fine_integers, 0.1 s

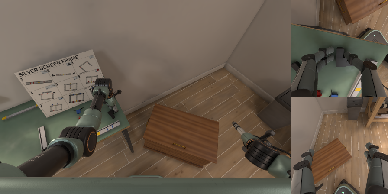R 337 -485 153, 50 -46 -73, -77 -63 -13, 126, tips 0 -75 146, 12 74 147, -12 74 147. L 556 205 20, -3 -2 -100, -78 -63 4, 25, tips 0 21 146, 12 -21 147, -12 -21 147. Base. Head 0 56. Camera 124 -2 801, 56 0 -83, 0 -100 0
33662,-48513,15268,24539,-12396,10363,12610,0,-7493,14556,1152,7366,14673,-1151,7366,14673,55587,20483,1972,28060,-13364,-269,2501,0,2076,14572,1151,-2147,14660,-1152,-2123,14671,0,0,0,16,9779

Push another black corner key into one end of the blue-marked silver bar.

33652,-48527,15280,24532,-12388,10364,12610,0,-7487,14560,1151,7360,14675,-1152,7360,14675,55562,20488,1605,28065,-13364,-245,1575,0,1484,14572,1151,-1651,14660,-1152,-1626,14671,-2,1,-1,14,9778
